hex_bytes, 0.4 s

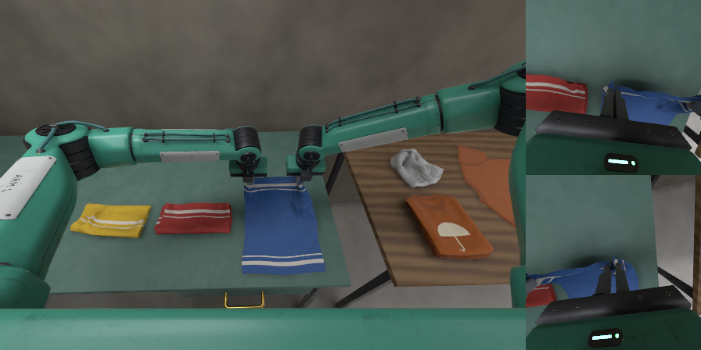R 128 566 452, 0 98 21, 100 -1 1, 9. L -44 568 448, 0 98 20, 100 0 0, 2. Base. Head 0 50. Camera 1505, 0 77 64, 100 0 0

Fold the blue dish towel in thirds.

7C184095480A9D07F2F447AB8359487FD9D8812FFF800800800800800
